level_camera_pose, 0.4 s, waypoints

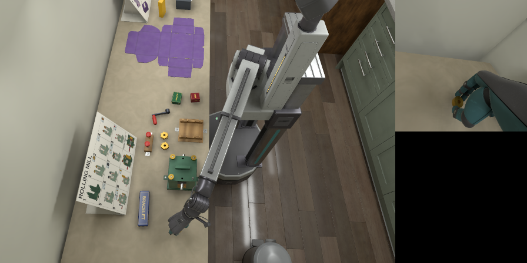R -2 1330 182, 0 100 0, -80 0 -59, 18, tips 16 30 122, 24 63 123, 7 64 123, -8 28 66, -17 31 57. Base. Camera 1370, 6 88 47, 100 -6 0
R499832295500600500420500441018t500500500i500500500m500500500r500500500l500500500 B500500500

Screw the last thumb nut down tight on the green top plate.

R500822297500600500433500426004t500511497i499495499m500493498r500500497
